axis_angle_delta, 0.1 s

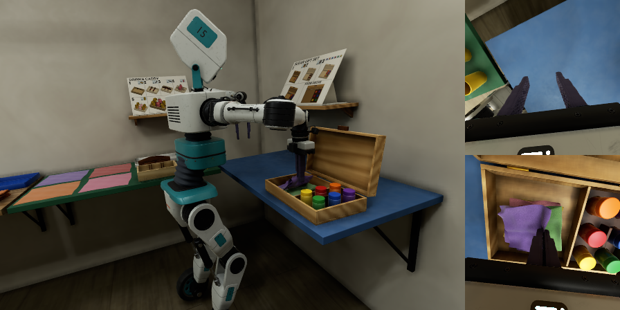R 324 -391 878, 0 0 -100, -20 -98 0, 2. L 445 219 977, -1 0 -100, 91 -40 0, 60. Base. Camera -398 -1081 1234, 49 84 -23, 85 -51 -8

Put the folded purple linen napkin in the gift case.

right position: -0.3 -1.2 -0.5; rotation: -0.81 0.14 -0.57 0.1; gripper: 0.2
base: 0.0 0.0 0.0
